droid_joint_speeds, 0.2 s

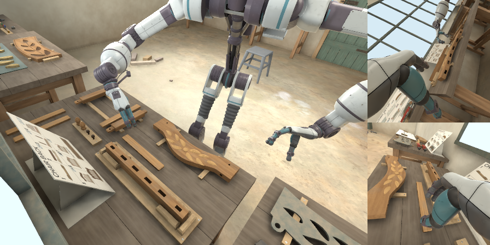R joints 21 57 -19 110 88 -53 -32, 539 -280 825, -8 25 -96, 64 76 14, 58, tips 22 19 154, 34 97 155, 9 97 155. L joints 48 94 -109 115 53 59 -41, 299 411 807, 73 -24 -64, -25 78 -58, 119, tips 21 14 152, 33 -129 154, 9 -130 154. Torso joints 509. Base. Camera 1083 277 1465, -69 -33 -65, -49 87 7

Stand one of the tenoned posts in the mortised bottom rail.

[-0.19, 0.29, 0.08, 0.07, 0.22, -0.19, -0.80, 0.52, 0.000, 0.000, 0.000, 0.000, 0.000, 0.000, 0.000, 0.000, 0.000, 0.00, 0.00, 0.00, 0.00, 0.00, 0.00, 0.00, 0.00, 0.000, 0.000, 0.000, 0.000, 0.000, 0.000, 0.000, 0.000, 0.000, 0.000, 0.000, 0.000, 0.00]
